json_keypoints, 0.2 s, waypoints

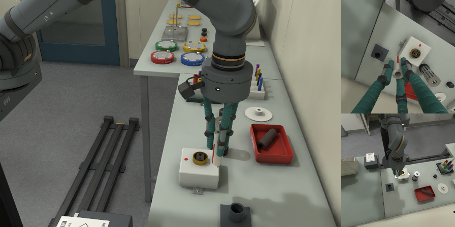R 661 -40 152, 1 -1 -100, -95 33 -1, 23. Base. Camera 619 -633 613, -10 83 -54, 99 12 1
{"arm": {"points": [660.5, -38.8, 271.5, 681.6, -46.6, 151.7, 640.8, -32.5, 151.3]}, "base": [0.0, 0.0, 0.000]}

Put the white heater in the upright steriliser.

{"arm": {"points": [631.3, 3.4, 270.9, 643.7, -6.3, 150.8, 617.8, 13.4, 151.0]}}
